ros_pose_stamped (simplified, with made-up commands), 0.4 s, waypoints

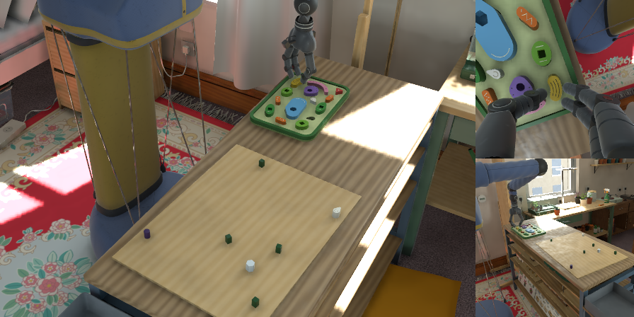R 492 282 51, -1 0 -100, -95 32 1, 27, tips 0 -26 177, 15 24 178, -15 24 178. Base. Camera 1455 -1329 1185, -47 62 -63, 79 61 1
pose: {position: {x: 0.4924, y: 0.2823, z: 0.0514}, orientation: {x: 0.583, y: -0.813, z: -0.002, w: 0.005}}
gripper: {position: 0.0270}
thumb: {thumb_x: 0.0000, thumb_y: -0.0256, thumb_z: 0.1769}
index: {index_x: 0.0152, index_y: 0.0241, index_z: 0.1782}
middle: {middle_x: -0.0152, middle_y: 0.0236, middle_z: 0.1780}
base: {forward: 0.0000, left: 0.0000, turn_left: 0.000}

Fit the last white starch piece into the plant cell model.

pose: {position: {x: 0.5394, y: 0.2308, z: 0.0737}, orientation: {x: 0.599, y: -0.801, z: -0.002, w: 0.004}}
gripper: {position: 0.0268}
thumb: {thumb_x: 0.0000, thumb_y: -0.0260, thumb_z: 0.1770}
index: {index_x: 0.0152, index_y: 0.0233, index_z: 0.1782}
middle: {middle_x: -0.0152, middle_y: 0.0231, middle_z: 0.1780}
